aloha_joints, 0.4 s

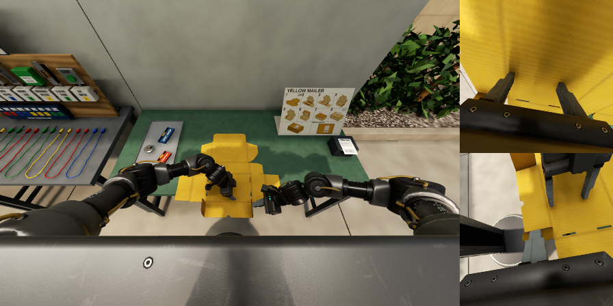R joints 40 45 -89 112 -33 -19 39, 318 -118 88, 1 61 -79, 100 -1 0, 0. L joints 43 11 -83 75 -52 -28 42, 412 -20 18, -1 -37 -93, 100 -1 0, 78. Torso joints 907. Base. Head 0 56. Camera 119 0 811, 56 0 -83, 0 -100 0
[0.753, 0.189, -1.442, 1.307, -0.909, -0.481, 0.726, 0.71, 0.691, 0.788, -1.560, 1.953, -0.568, -0.326, 0.674, 0.00, 0.907, 0.000, 0.000, 0.000, -0.001, 0.978]

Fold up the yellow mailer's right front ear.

[0.748, 0.177, -1.446, 1.267, -0.904, -0.457, 0.705, 0.71, 0.703, 0.760, -1.645, 2.097, -0.691, -0.625, 0.832, 0.00, 0.906, 0.000, 0.000, -0.001, -0.001, 0.978]
